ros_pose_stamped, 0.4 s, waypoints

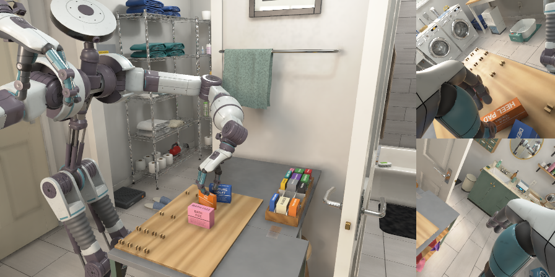R 405 -563 1390, 0 0 -100, 100 0 0, 119, tips 21 -14 152, 30 130 154, 6 130 155. L 587 11 919, 0 0 -100, 52 86 0, 33, tips 22 -31 153, 34 -85 154, 9 -85 154. Base. Camera 951 -1081 1490, -31 90 -29, 95 32 -1
right_pose: {position: {x: 0.4053, y: -0.5627, z: 1.3902}, orientation: {x: -0.707, y: -0.707, z: -0.001, w: 0.001}}
right_gripper: {position: 0.1190}
right_thumb: {thumb_x: 0.0213, thumb_y: -0.0136, thumb_z: 0.1519}
right_index: {index_x: 0.0300, index_y: 0.1296, index_z: 0.1536}
right_middle: {middle_x: 0.0057, middle_y: 0.1303, middle_z: 0.1545}
left_pose: {position: {x: 0.5872, y: 0.0112, z: 0.9191}, orientation: {x: -0.268, y: -0.963, z: -0.001, w: 0.002}}
left_gripper: {position: 0.0333}
left_thumb: {thumb_x: 0.0218, thumb_y: -0.0313, thumb_z: 0.1529}
left_index: {index_x: 0.0338, index_y: -0.0853, index_z: 0.1540}
left_middle: {middle_x: 0.0092, middle_y: -0.0847, middle_z: 0.1542}
base: {forward: 0.0000, left: 0.0000, turn_left: 0.000}

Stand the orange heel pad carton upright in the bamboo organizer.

right_pose: {position: {x: 0.4052, y: -0.5627, z: 1.3903}, orientation: {x: -0.707, y: -0.707, z: -0.001, w: 0.001}}
left_pose: {position: {x: 0.5866, y: 0.0113, z: 0.8872}, orientation: {x: -0.269, y: -0.963, z: -0.002, w: -0.001}}
left_gripper: {position: 0.0336}
left_thumb: {thumb_x: 0.0219, thumb_y: -0.0312, thumb_z: 0.1530}
left_index: {index_x: 0.0338, index_y: -0.0855, index_z: 0.1540}
left_middle: {middle_x: 0.0092, middle_y: -0.0850, middle_z: 0.1543}
base: {forward: -0.0001, left: 0.0001, turn_left: 0.000}
